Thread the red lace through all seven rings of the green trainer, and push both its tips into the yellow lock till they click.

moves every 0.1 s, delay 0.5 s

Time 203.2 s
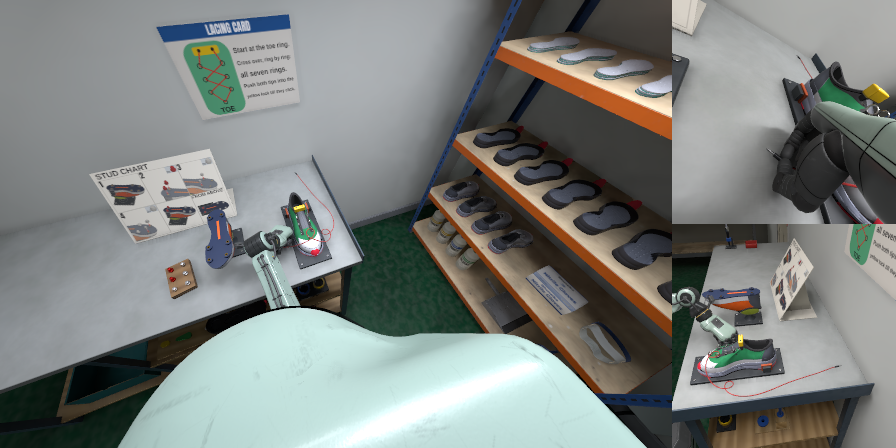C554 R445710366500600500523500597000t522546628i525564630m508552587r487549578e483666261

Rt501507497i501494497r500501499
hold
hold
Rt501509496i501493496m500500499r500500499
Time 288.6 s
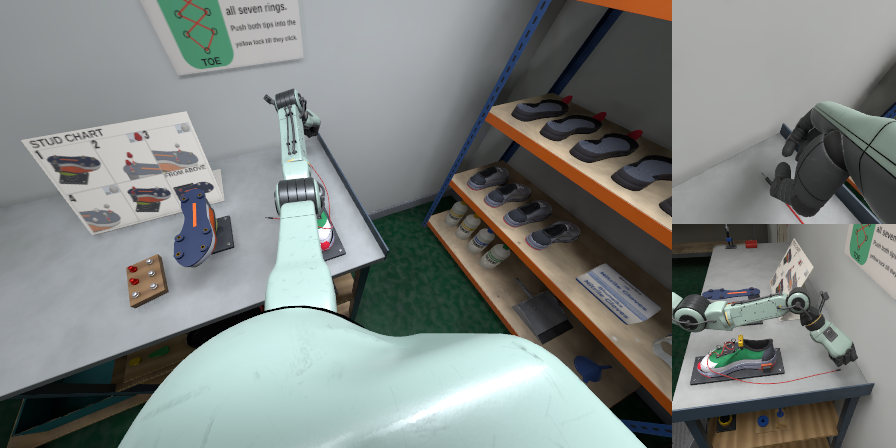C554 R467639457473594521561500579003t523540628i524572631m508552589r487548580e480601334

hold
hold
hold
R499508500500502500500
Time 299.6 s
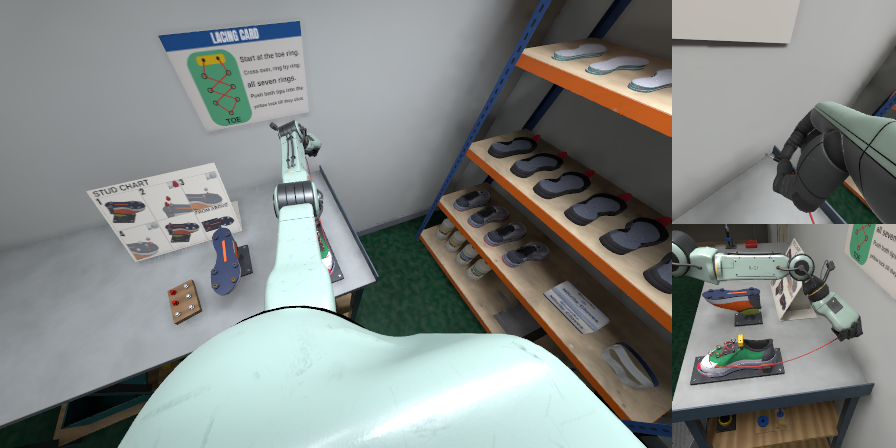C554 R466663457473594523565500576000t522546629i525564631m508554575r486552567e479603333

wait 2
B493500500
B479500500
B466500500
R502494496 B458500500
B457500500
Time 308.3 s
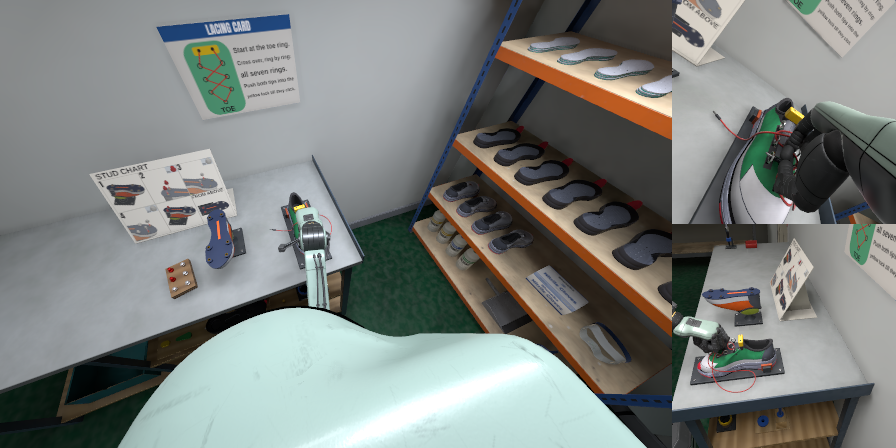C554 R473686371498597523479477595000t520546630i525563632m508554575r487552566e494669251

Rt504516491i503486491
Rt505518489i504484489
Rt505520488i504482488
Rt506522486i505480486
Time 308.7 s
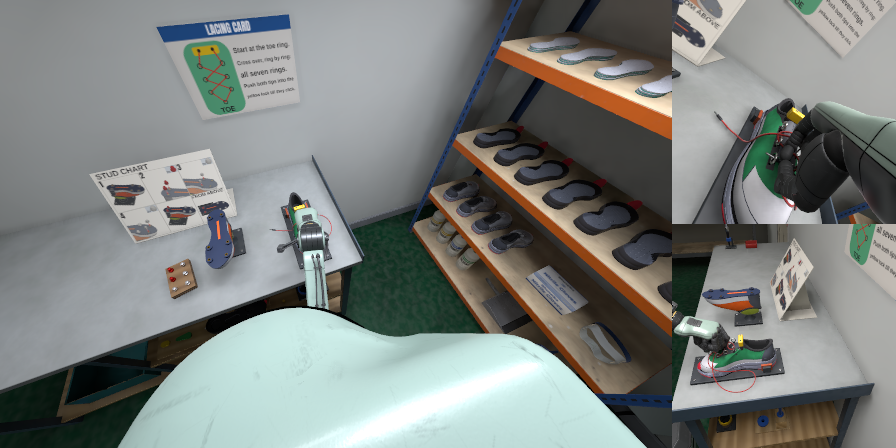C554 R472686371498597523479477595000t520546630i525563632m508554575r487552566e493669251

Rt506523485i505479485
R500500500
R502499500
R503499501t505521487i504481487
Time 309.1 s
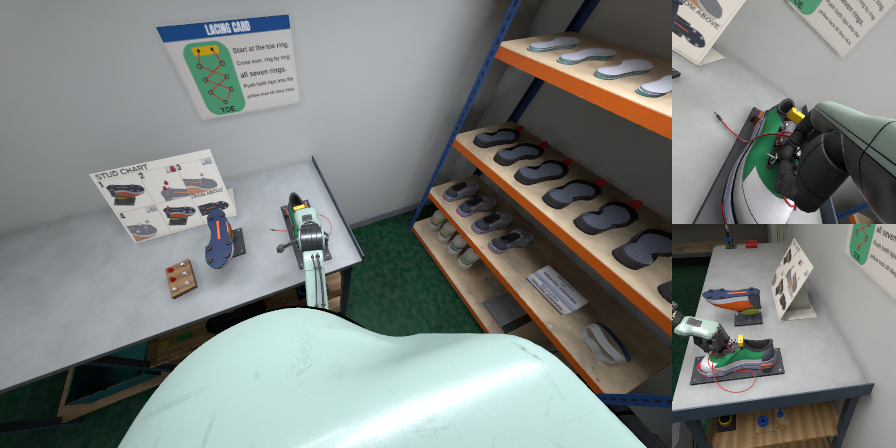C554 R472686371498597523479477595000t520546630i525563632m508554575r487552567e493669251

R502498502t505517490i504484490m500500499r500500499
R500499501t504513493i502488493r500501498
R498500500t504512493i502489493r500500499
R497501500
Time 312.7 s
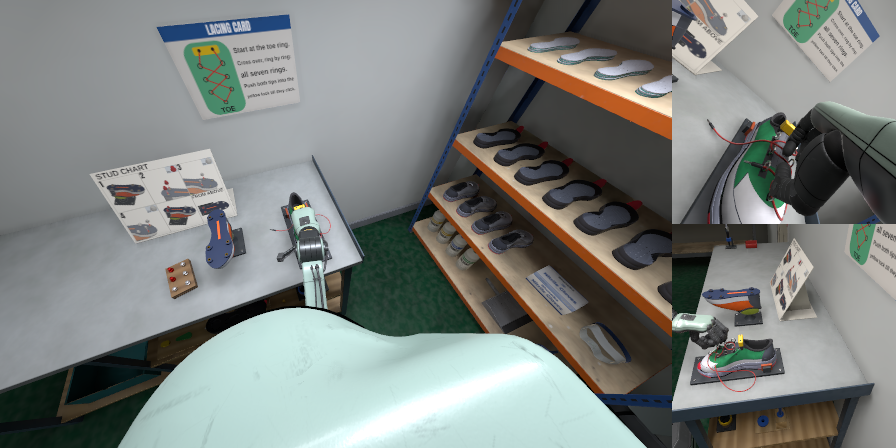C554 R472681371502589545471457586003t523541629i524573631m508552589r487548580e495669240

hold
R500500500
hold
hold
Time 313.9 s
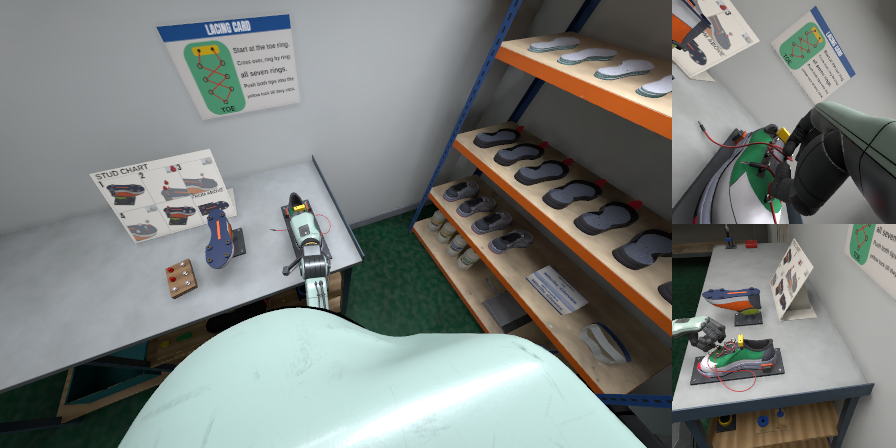C554 R472681372502579561464444574003t523541629i524573631m508552589r487548580e496669232

hold
R496501498499502496500
R493502496497505492500
R490502495495507490500
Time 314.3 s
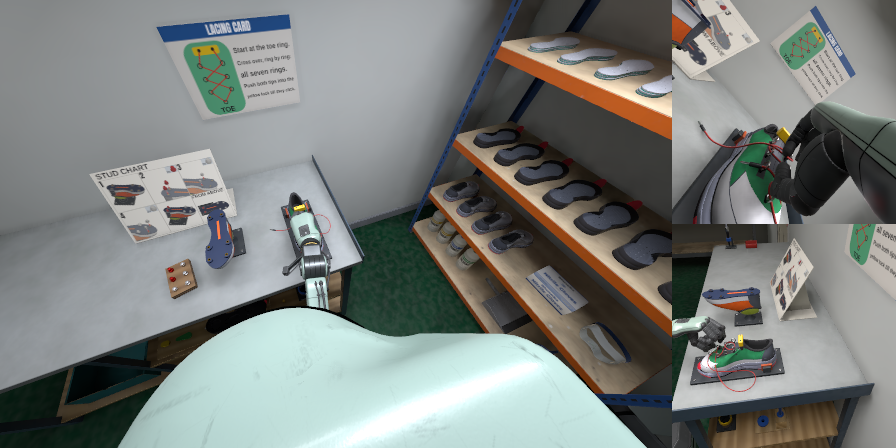C554 R472681372502579561464444574003t523541629i524573631m508552589r487548580e496669232

R489503495494508490500
R489503495494508489500
R488503494494508487500
R488503494494508487500
R490503496495507490500
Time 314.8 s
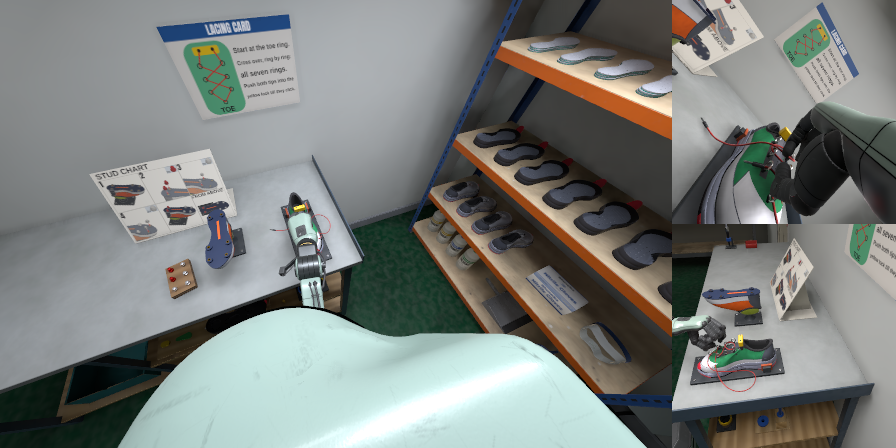C554 R470681371512581558464449578003t523541629i524573631m508552589r487548580e496669234

R494502497497505493500
R498500498498502497500
hold
R500500500
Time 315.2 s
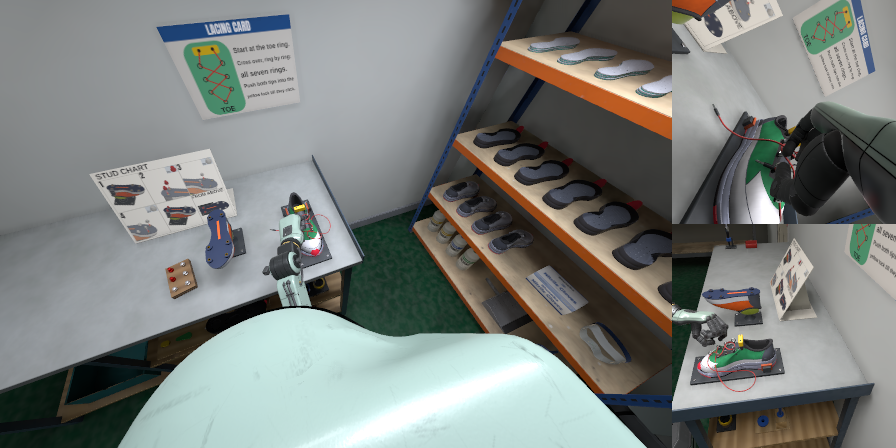C554 R466683368533581548466463586003t523541629i524573631m508552589r487548580e494669240

hold
R500501501501501500500
R500502501503503499500
R500503500506506498500
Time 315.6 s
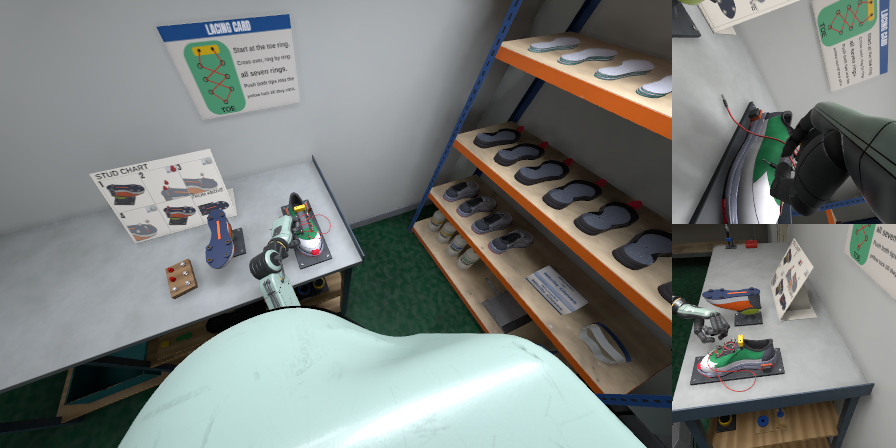C554 R464683366542580543469469590003t523541629i524573631m508552589r487548580e493669243

R500504500508508497500
R500505501508508497500
R502507504507506498500
R505508505504504498500
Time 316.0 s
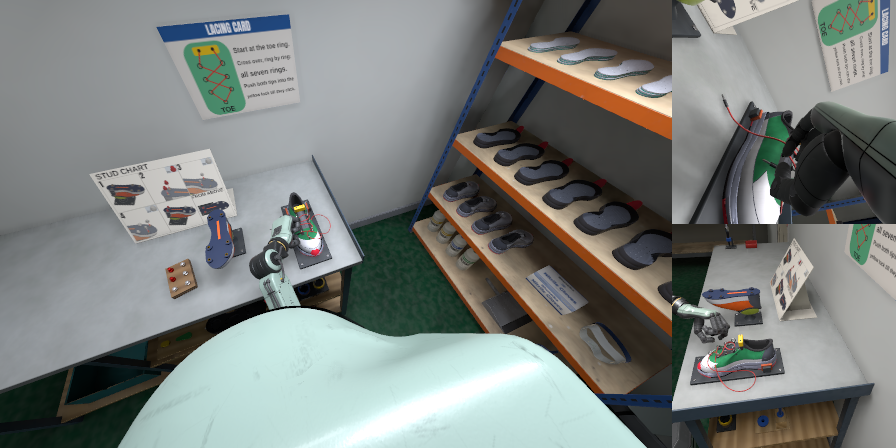C554 R464684366543579543470468590003t523541629i524573631m508552589r487548580e493669243

R506508505502502499500
R505506504
hold
hold
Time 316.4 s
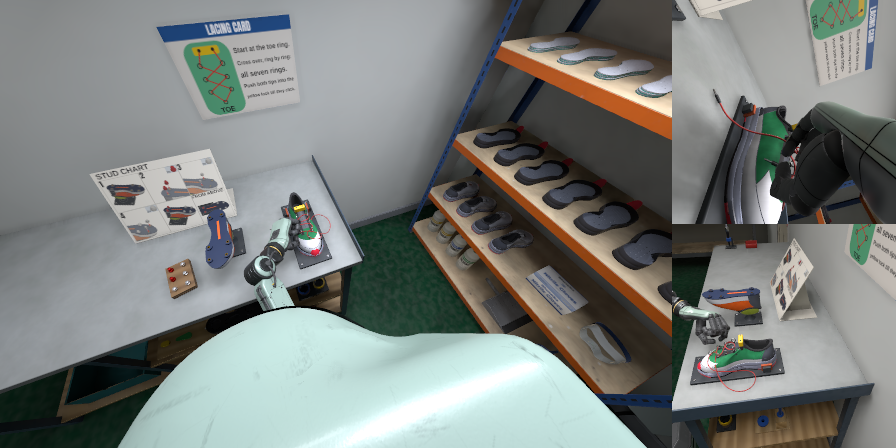C554 R465685367551573546479459589003t523541629i524573631m508552589r487548580e493669243

Ri500499500
Rt500504500i501495500
hold
Rt500504500i501495500
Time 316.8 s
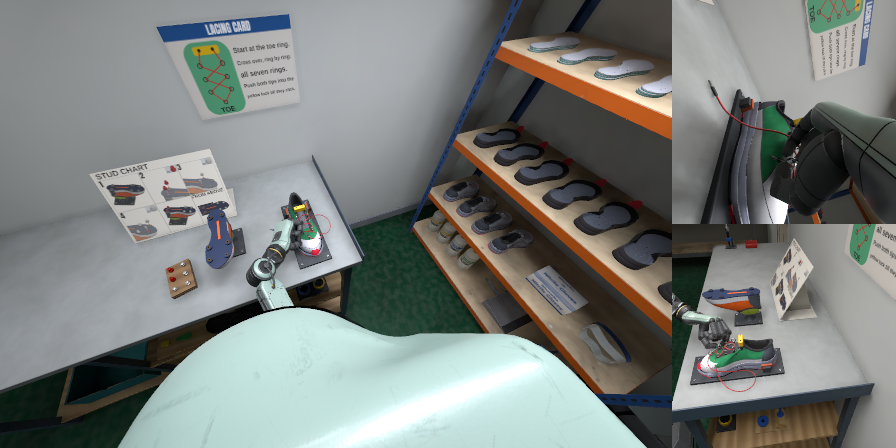C554 R467688369553571547480457588003t523541629i524573631m508552589r487548580e492669243

Rt500503500i501495500
Rt499503500i500495500
Rt500504500i500499500
Rt501505497i501494496m500500499r500500499
Rt502513492i503487491m500500496r500500497
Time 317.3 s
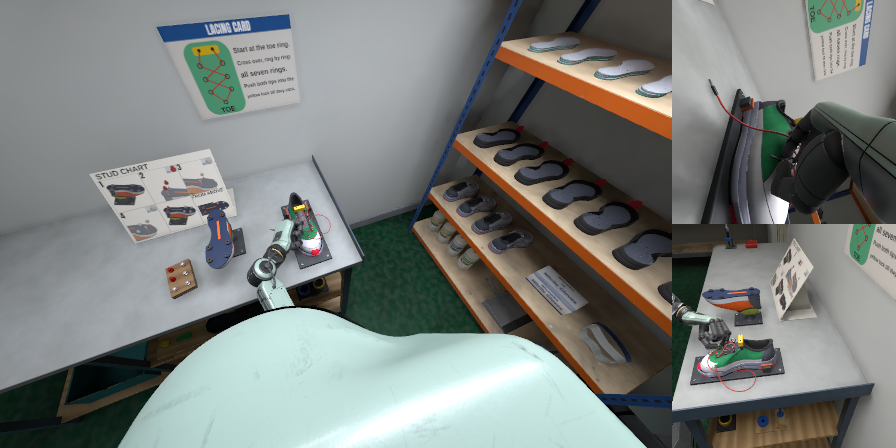C554 R467688369553571547480457588000t523544629i525568631m508552589r487548580e492669243

Rt503519487i504480485r500500496
Rm500500496
Rt503519488i505479485m500500496r500500497
Rm500500496r500500497
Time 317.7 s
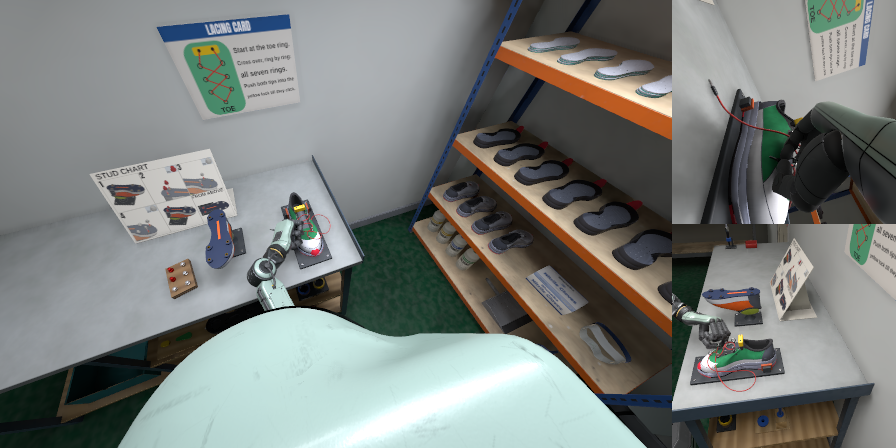C554 R467688369553571547480457588000t522546629i525566632m508552589r487548580e492669243

R499500500m500500496r500500497
R498499500499500501500t503519489i505479486m500500496r500501497
R498498499498497505500m500500496r500501497
R498498499497494509500
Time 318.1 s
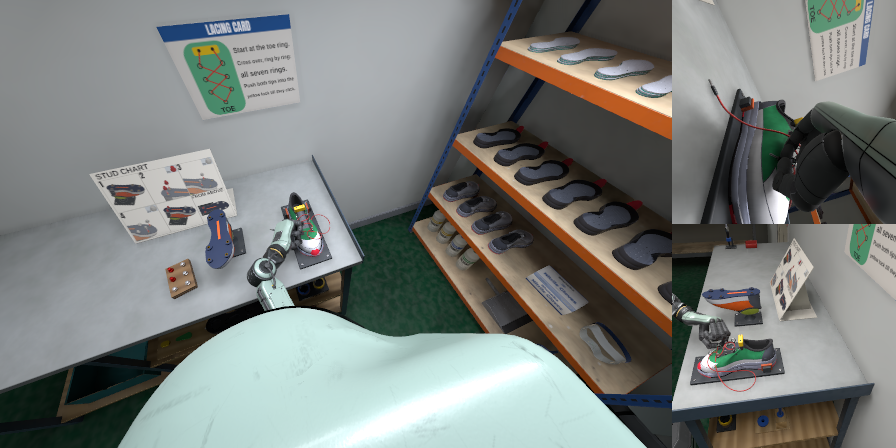C554 R467688369553571547480457588000t523548628i525565631m508553585r487548576e492669243

R497498499496492514500t503519488i505479485m500501497r500501497
R497498500495491517500
R497498500495490517500
R496498500495491515500r500502499
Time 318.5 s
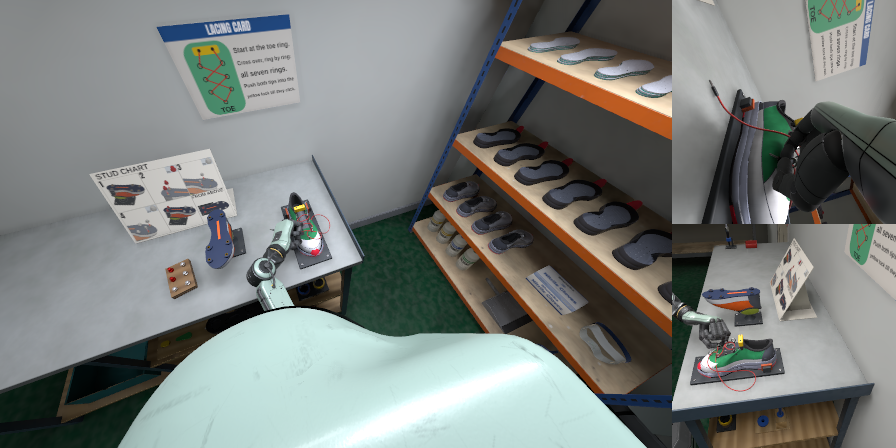C554 R466688369551572546480457588000t523547628i525565631m508553579r487549572e493669243

R496498500496492514500
R497498500496492513500
R492496496495491515500
R479492488494489518500
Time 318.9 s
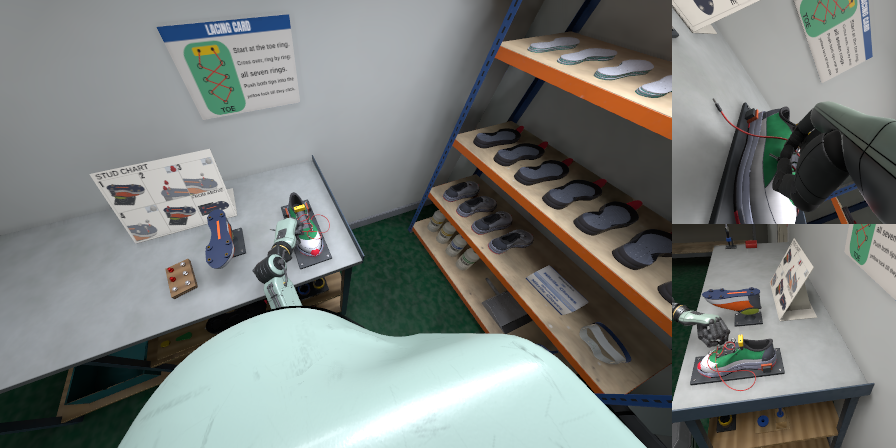C554 R464688369529584546478459589000t523547628i525565631m508554576r487550568e495669240

R469488481494487520500
R460485476494487519500
R452483473494489517500
R451487473494496512500
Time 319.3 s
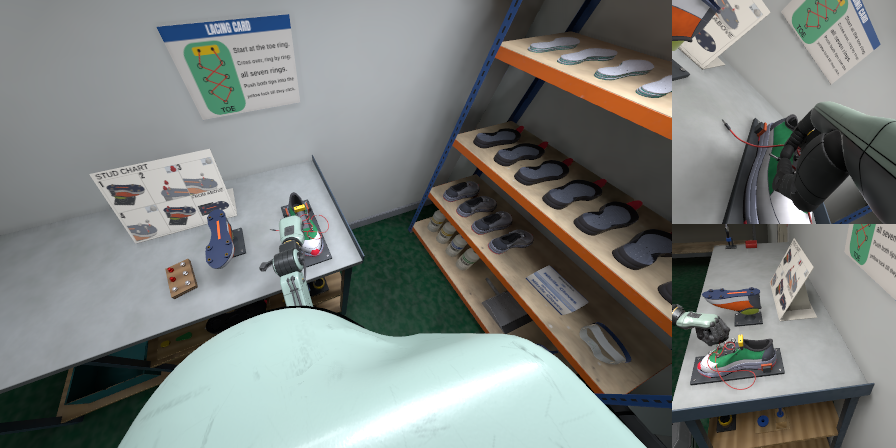C554 R461687368504591542475460588000t523547628i525565631m508554576r487552567e495669239

R454491476496502506500
R466494483497504502500
R485497492
hold
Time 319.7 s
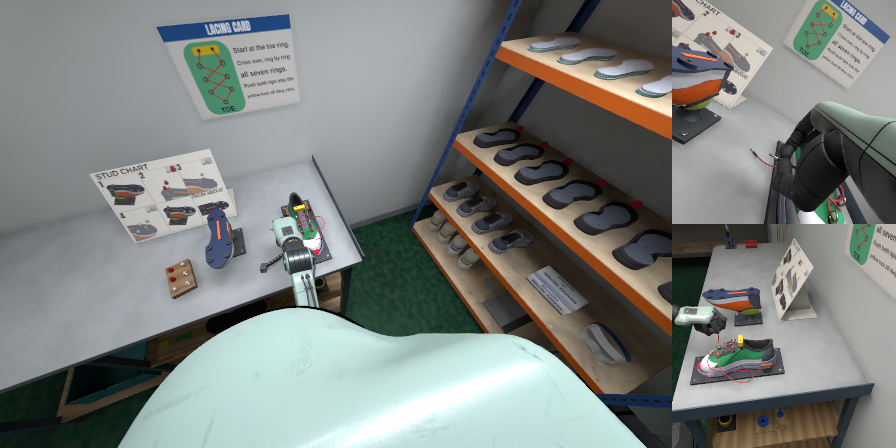C554 R445682359472590532471460587000t523547628i525565632m508554576r487552567e495669237

R500500501500500501500
R500500500
hold
R501503501498505500500
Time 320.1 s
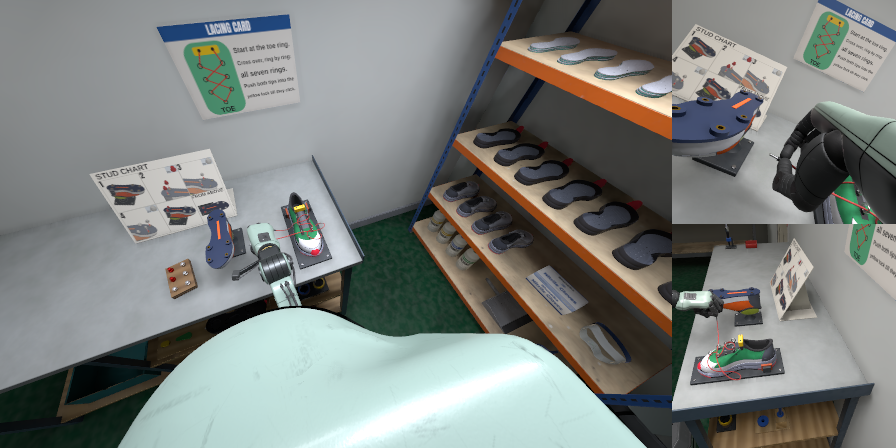C554 R428678350466590528476462589000t523547628i525565632m508554576r487552567e496669237

R502508503495514500500
R503512505493521500500
R504513506492525499500
R505514506492528499500
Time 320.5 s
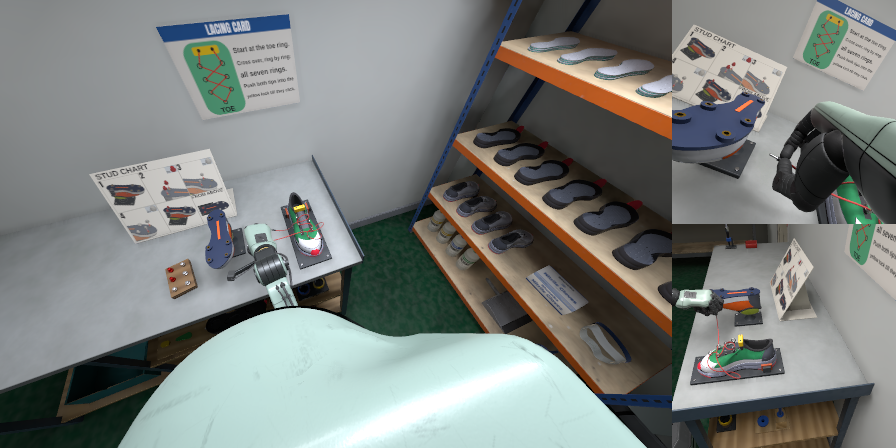C554 R427678350465589528476462589000t523547629i525565631m508554576r487552567e496669237

R506514507491530499500
R506515508491531499500
R506515508491531499500
R507515508490530499500
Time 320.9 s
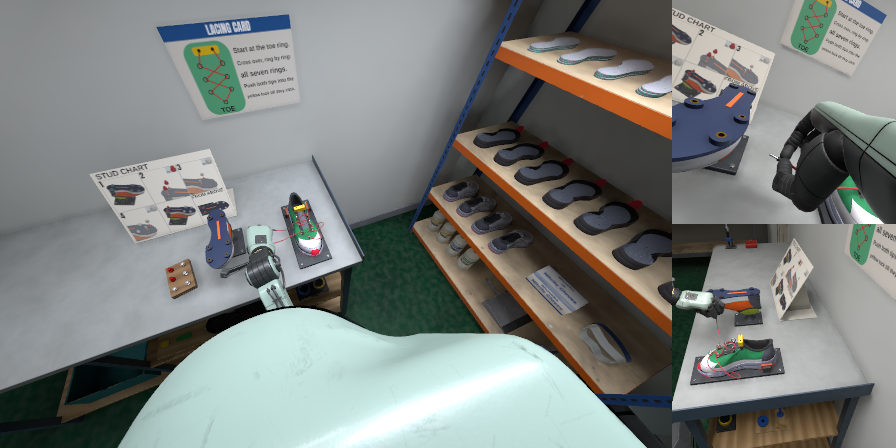C554 R429682352471591528498470595000t523547629i525565631m508554576r487552567e494669241

R507515508490530499500
R507515508490531499500
R506516509489531499500
R507516509489530499500
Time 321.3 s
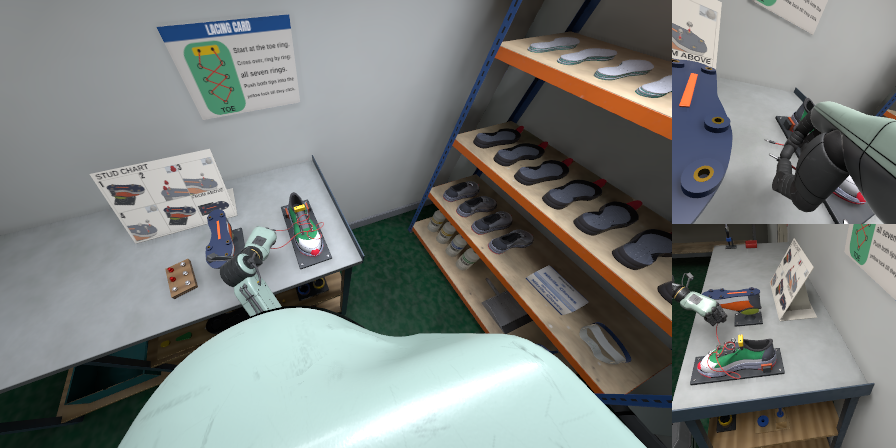C554 R432688355484595526541482589000t523547629i525564631m508554576r487552567e485668251

R508515509492528501500
R507515508494525503500
R506516511495521502500
R503518516494517500500
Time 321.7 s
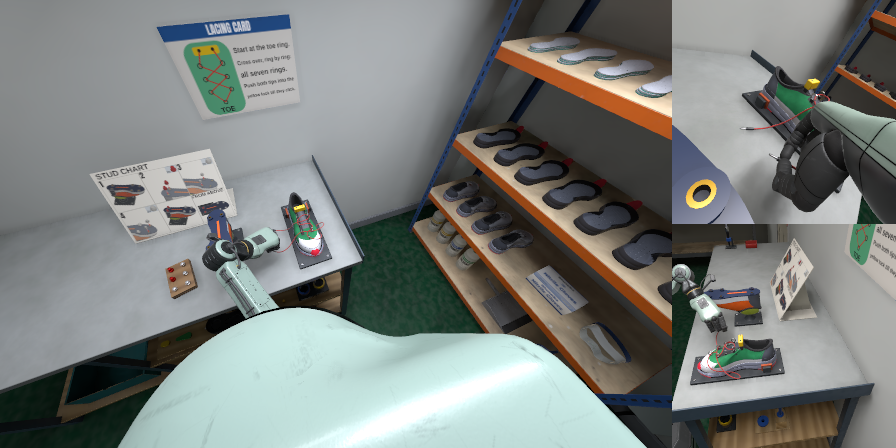C554 R436695358494598518577493563000t523547629i525564631m508554576r487552567e472663265

R501516517494511499500
R499513515495506498500
R499507509497503498500
hold
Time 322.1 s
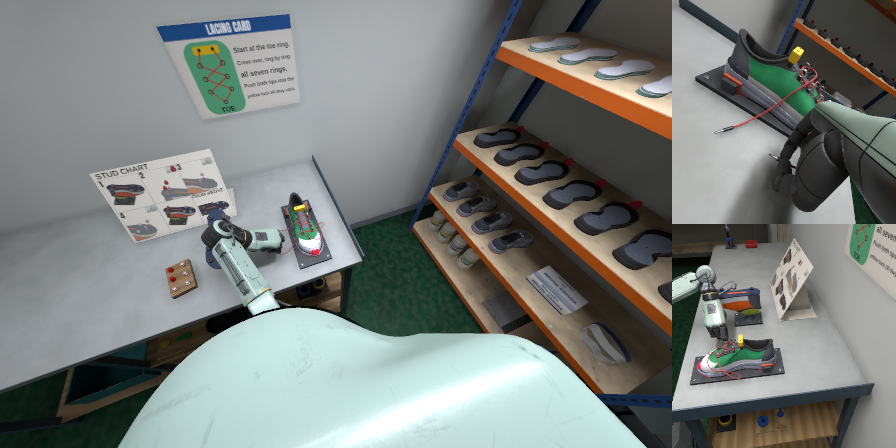C554 R439703361497600508596501527000t523547629i525564631m508554576r487552567e464656279

hold
hold
Rt501512493i503486491
Rt500502499i500497499
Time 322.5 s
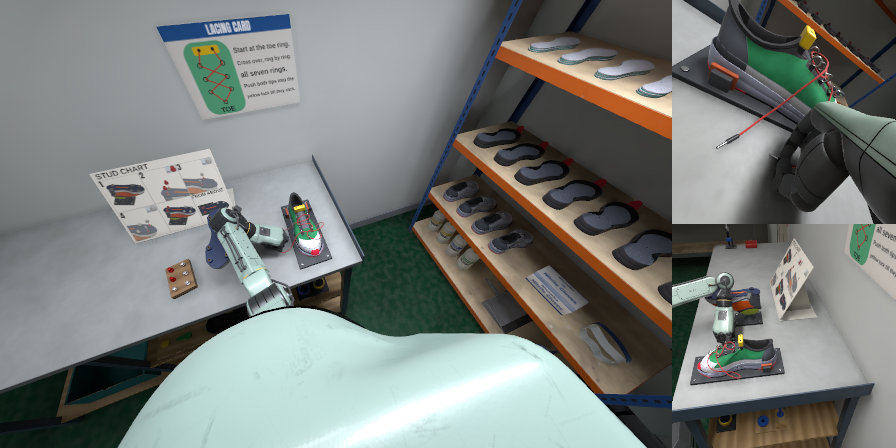C554 R439709368500600501599500512000t523547629i525564631m508554576r487552567e459648290

Rt500499500i500501500
hold
Rt500499500i500501500
Rt500499500i500502500
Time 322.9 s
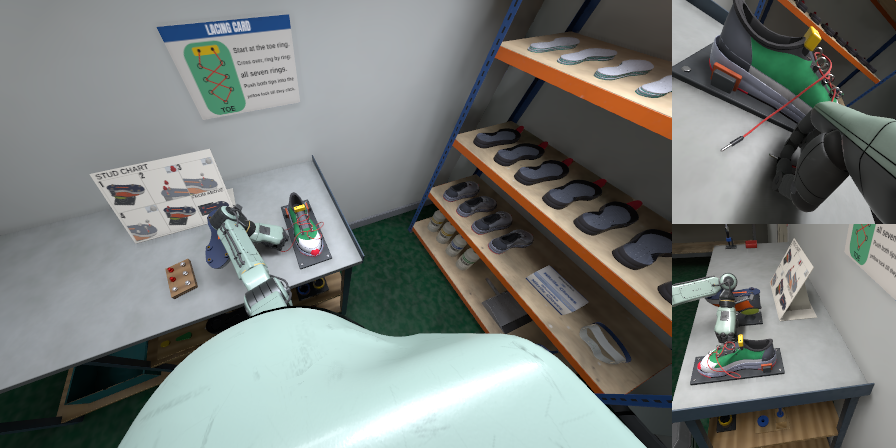C554 R439709368500600500599500511000t523547629i525564631m508554576r487552567e459648290

R500501500t500495500i499505500
Rt500493500i499509500m500499506r500498505
Rt500496500i499509500m500498508r500499506
Rt500499500i499507500m500498509r500499506
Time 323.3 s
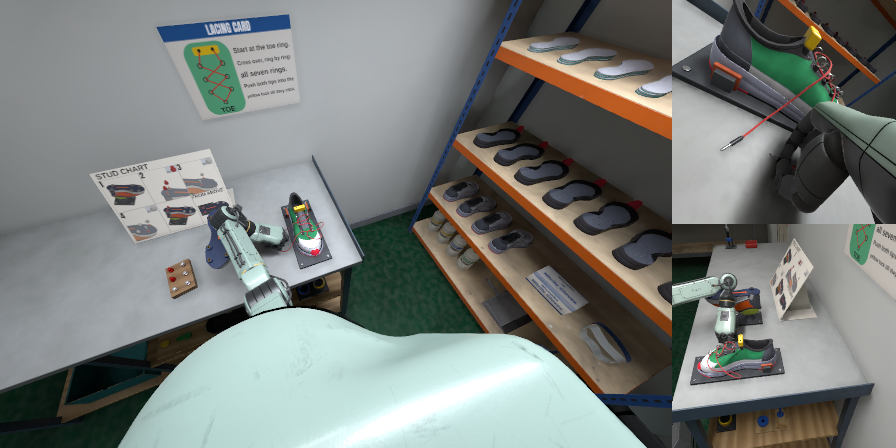C554 R439709368500600500599500511000t523545629i525565631m508554576r487552567e459648290

Rt500501500m500500507r500499506
Rm499501505r500498505
Ri500500501r500498504
Ri500499501m500500502
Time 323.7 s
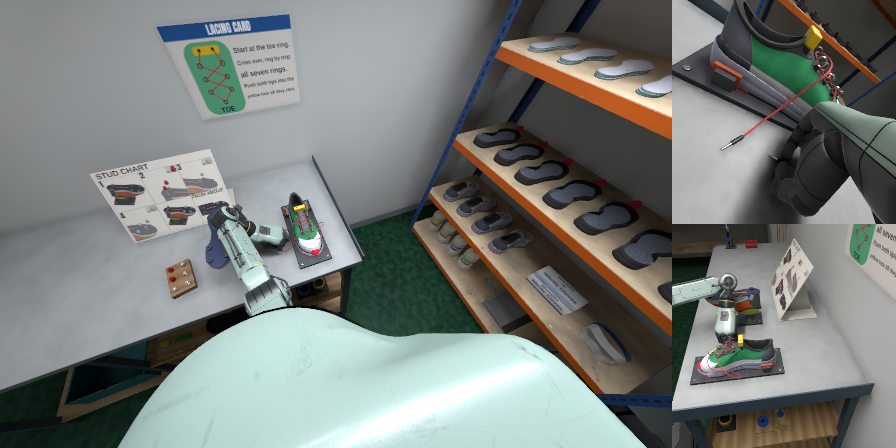C554 R439709368500600500599500512004t522540629i524573630m508552581r487550572e459648290

R500496500500499500500i500498501
R500487500501496501500m500500501r500500501
R500482500501491501500i500498500
R500487501500484500500i500498500
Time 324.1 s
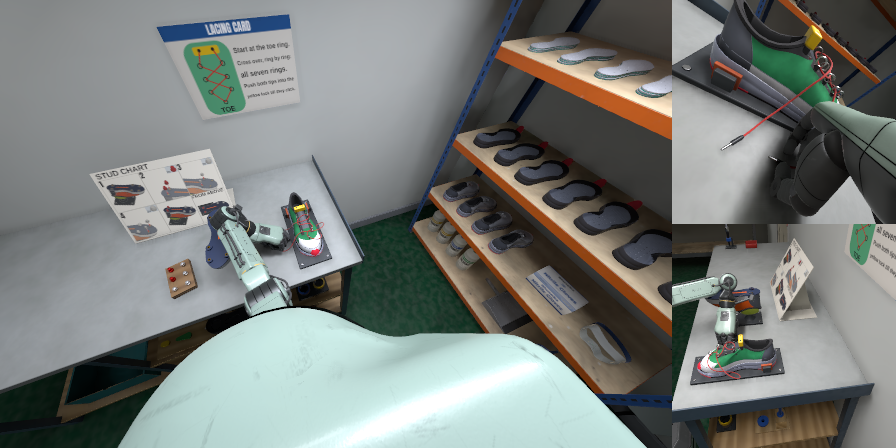C554 R439709368500600500599500512005t522540629i524576630m508552588r487549578e459648290

R501493501499478499500
R501494502499475499500
R500494502500474499500
R500495502501474500500i500499499
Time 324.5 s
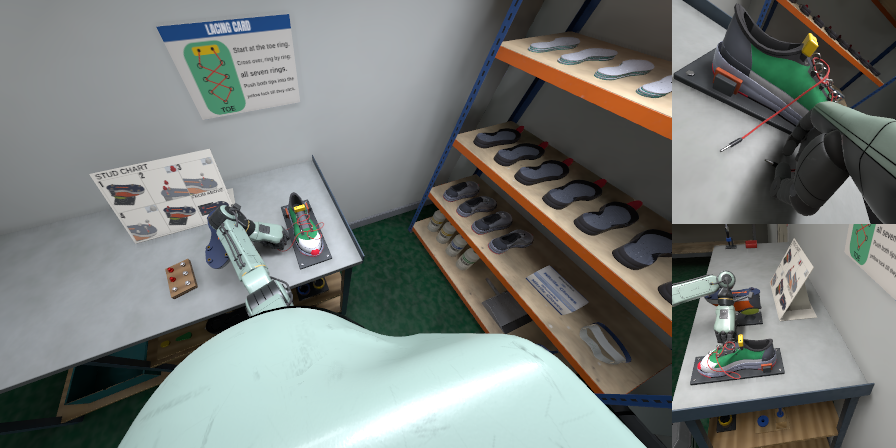C554 R439705368499600501598501519004t522540629i524574631m508552589r487548580e460650287

R501496501500474500500
R501496501500474500500
R500497502501474501500
R500498502501474501500
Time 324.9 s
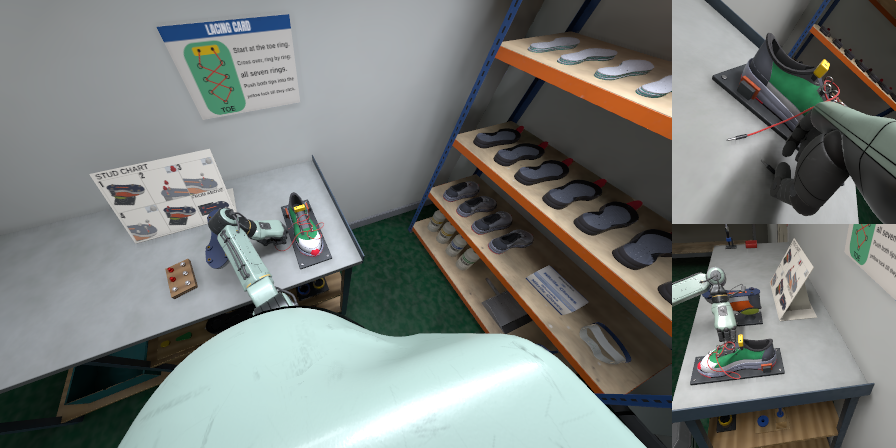C554 R439702369500600499585500553003t522541629i524573631m508552589r487548580e465656280

R500498502500474500500
R500499502500474500500
R500500502500474501500
R500500502500474501500
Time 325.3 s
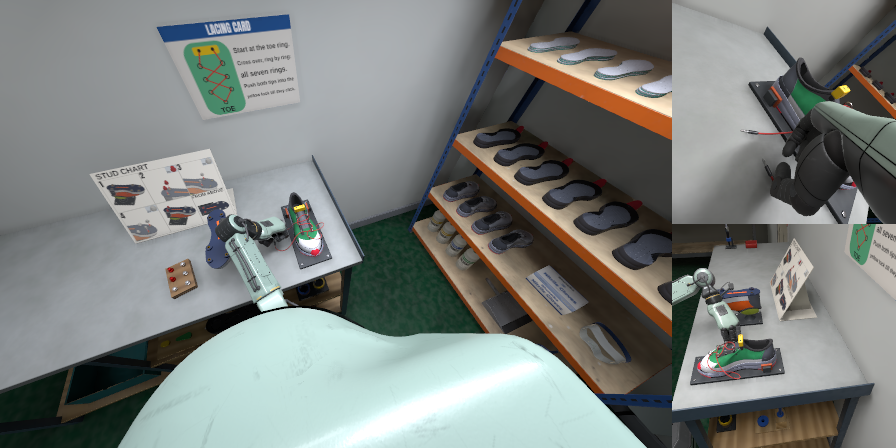C554 R439700370500600500557500582002t522541629i524572630m508552589r487548580e472661273

R500500502501474501500
R500500502501474501500
R500500502500475500500
R500500502500475500500
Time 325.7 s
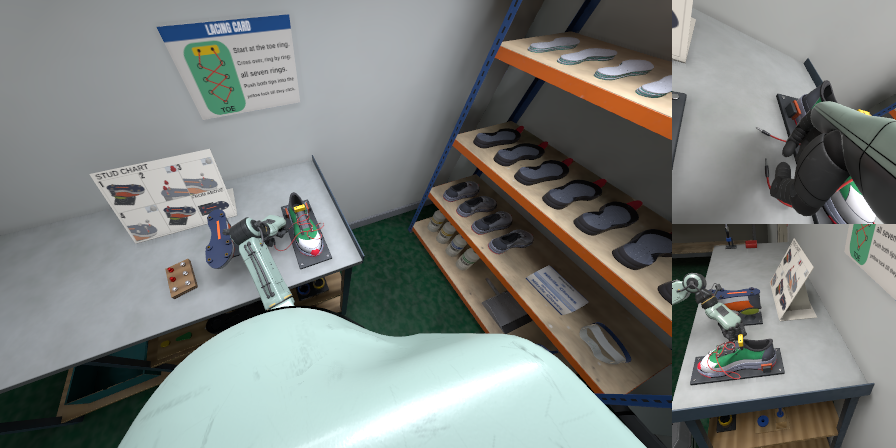C554 R439699370501600499520501598002t522541629i524572630m508552589r487548580e479664268

R499501502500474501500
R499501502500474501500
R499500502500474500500
R499500501499474500500
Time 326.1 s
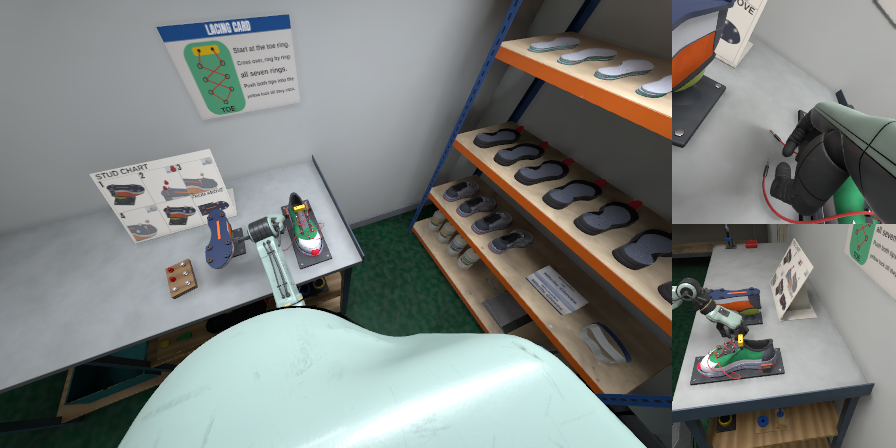C554 R439699371501600500480500598002t522541629i524572630m508552589r487548580e483665267

R500500501499474500500
R500500502500474501500
R499499502500474501500
R499499501499474500500
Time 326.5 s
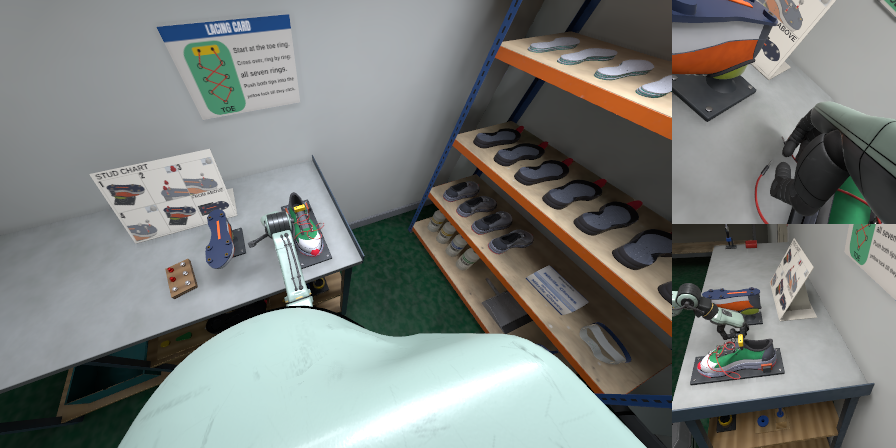C554 R439699372501600501443500582002t522541629i524572630m508552589r487548580e485664271

R499499501499474500500
R499498502499474500500
R499498501500474500500
R499498501500474500500
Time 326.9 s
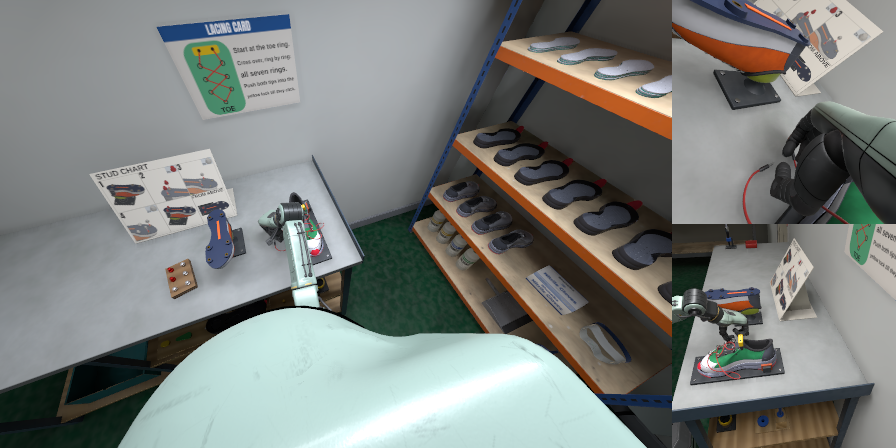C554 R438699373500600501415500553002t522541629i524572630m508552589r487548580e486661279

R499498501499474500500
R499497501499475500500
R499498501500479500500
R499499501500484500500
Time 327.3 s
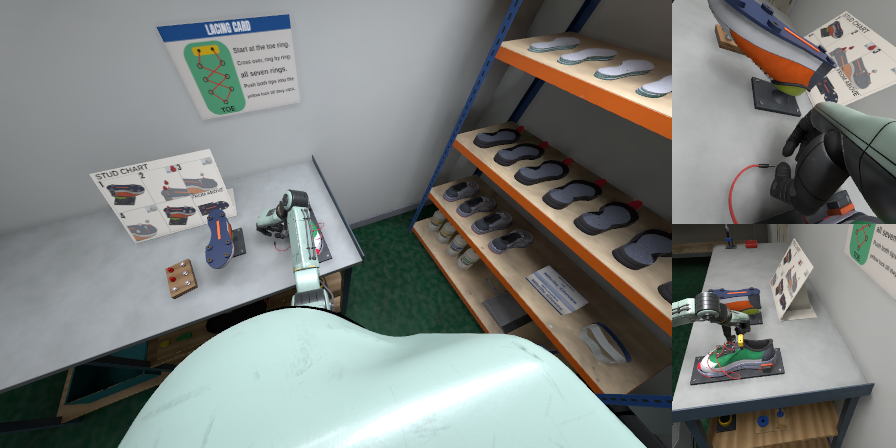C554 R438699373500600501401500516002t522541629i524572630m508552589r487548580e485655290

R499499500499490500500
R499499500500495499500
R500500500500499499500
hold
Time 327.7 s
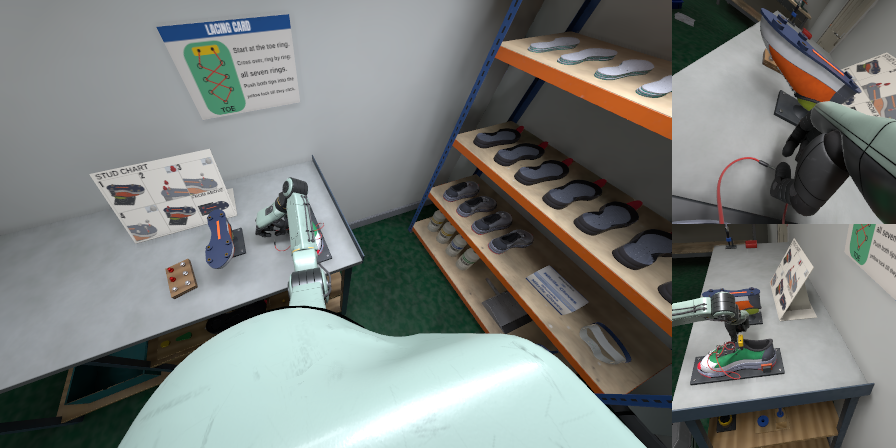C554 R437698373500600500402500478002t522541629i524572630m508552589r487548580e483647301

hold
R500508495
R500516490500501500500
R501522488
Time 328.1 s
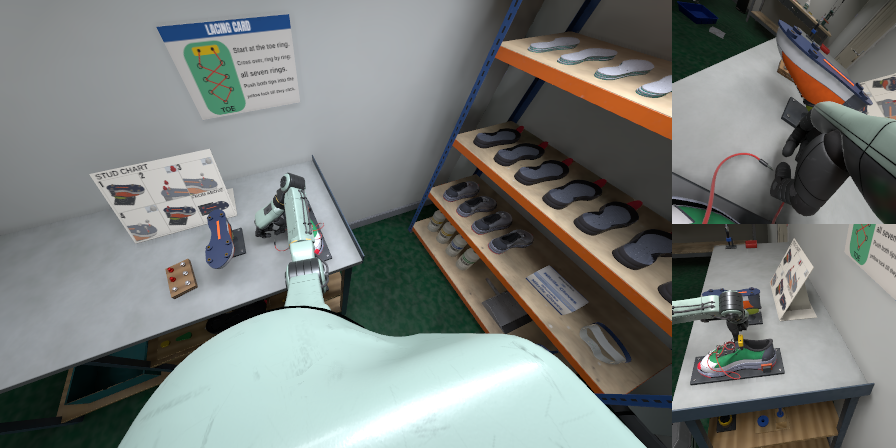C554 R437698374500600500405500469002t522541629i524572630m508552589r487548580e482645304

R501523489500501500500
R500519493
R500514497
R500507500
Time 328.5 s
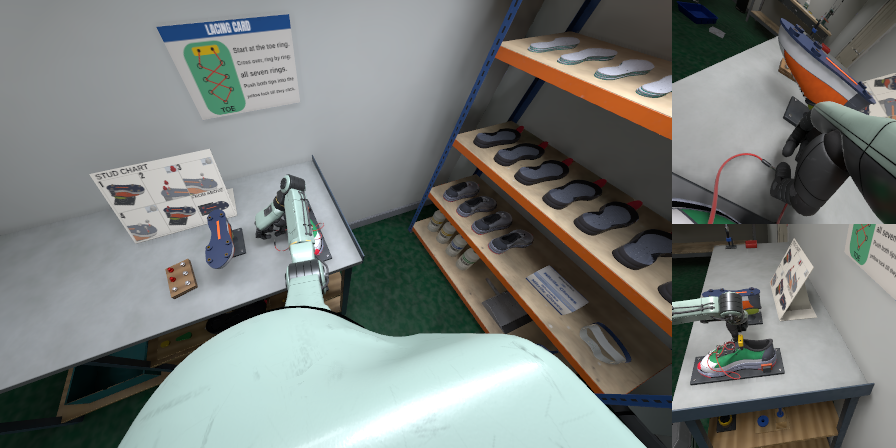C554 R437701371500600500405500470002t522541629i524572630m508552589r487548580e482646302

hold
hold
Rt500503500i500498501
Rt500504500i500496501
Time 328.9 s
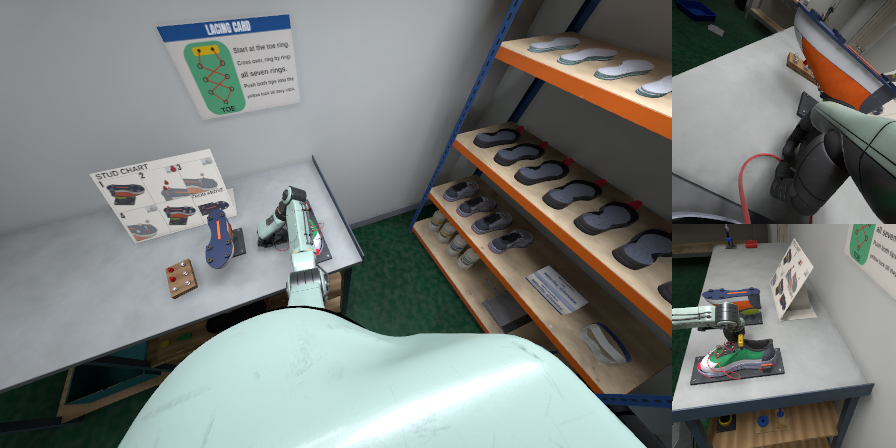C554 R437710368500600499404500470002t522541629i524572630m508552589r487548580e483649299

Rt500504500
Rt500504500i501496501
Rt500503500i501496501
Rt500503500i501496501
Rt500502498i500498499
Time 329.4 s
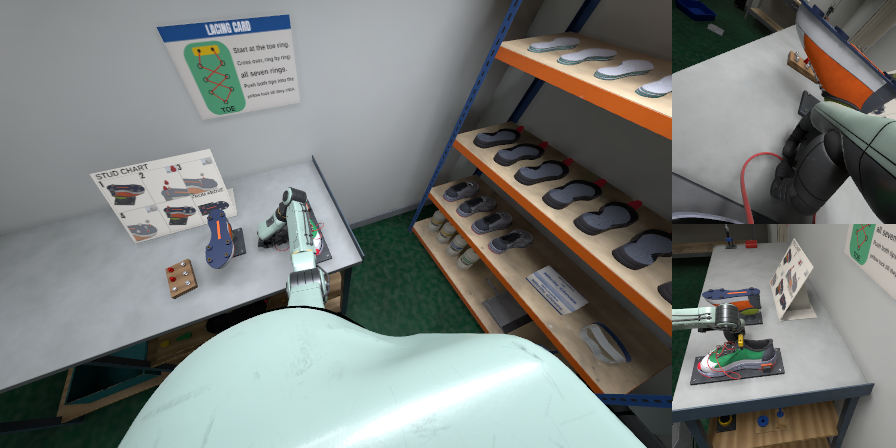C554 R437710369500600500404500471000t522542629i524571630m508552589r487548580e483649299

R501503499i500498498m500500498r500500498
Rt500504498i500496498m500500497
Rm500500497r500501497
Rt501505499m500500498
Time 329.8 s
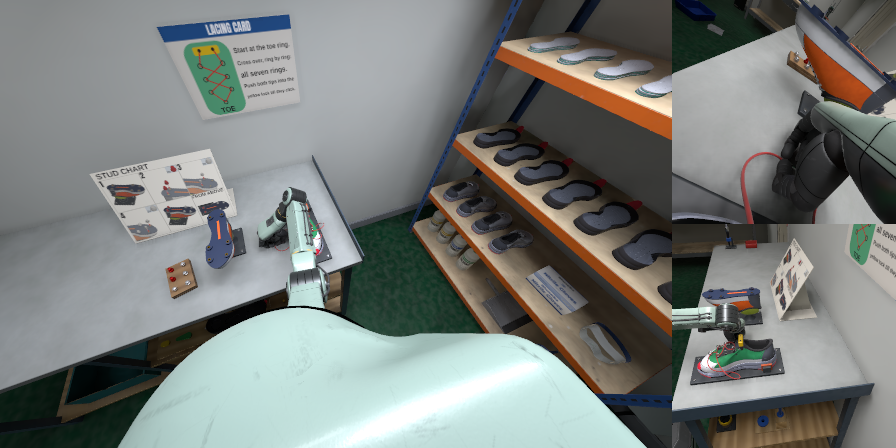C554 R437710369500600500404500471000t522546629i525566630m508552589r487548580e483649299

Rt501505498i501495498m500500498r500501498
hold
Rt500506497i501494497m500500498r500500498
hold
